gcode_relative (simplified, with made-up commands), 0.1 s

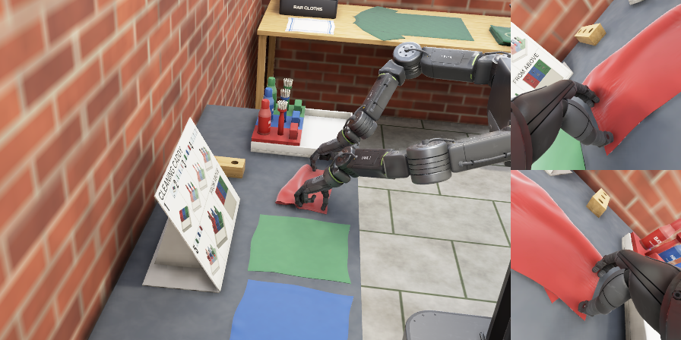R 585 -142 13, 1 0 -100, 98 -18 1, 54, tips 13 6 105, 20 73 105, 5 73 105, -8 33 56, -18 33 50. L 617 81 13, 2 0 -100, -99 17 -2, 54, tips 13 -6 104, 20 -73 105, 5 -73 105, -8 -34 55, -18 -33 50. Base. Camera 637 1603 996, 9 -86 -50, -99 -13 4

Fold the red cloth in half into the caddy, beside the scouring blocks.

T1 G91 G1 X-0.1 Y0.0 Z-0.8 A0.0 B0.0 C0.0 S53.7
T2 G91 G1 X-0.2 Y0.1 Z0.5 A0.0 B0.0 C0.0 S54.4
